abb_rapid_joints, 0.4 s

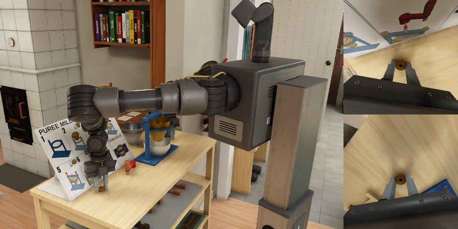R joints 87 0 -128 48 -58 22 -115, 644 -135 17, 0 0 -100, -99 16 0, 27. L joints 91 58 -123 101 -58 -5 118, 449 446 16, 0 0 -100, -23 -97 0, 27. Torso joints 811. Base. Camera -494 978 680, 68 -67 -32, -70 -72 1
T_ROB_R: MoveAbsJ [86.8,0.1,-128.2,47.8,-57.9,22.0,-115.4], vmax, fine, tool0;
T_ROB_R: g_MoveTo 26.9;
T_ROB_L: MoveAbsJ [90.8,57.9,-122.9,101.0,-58.4,-5.5,118.4], vmax, fine, tool0;
T_ROB_L: g_MoveTo 26.9;
Set_torso [811.0];
Set_base [0.0,0.0,0.0];

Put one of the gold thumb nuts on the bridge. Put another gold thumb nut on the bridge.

T_ROB_R: MoveAbsJ [88.5,0.9,-127.6,50.0,-58.6,21.7,-115.3], vmax, fine, tool0;
T_ROB_R: g_MoveTo 0.0;
T_ROB_L: MoveAbsJ [92.3,58.3,-122.4,102.6,-60.1,-5.2,119.5], vmax, fine, tool0;
T_ROB_L: g_MoveTo 17.0;
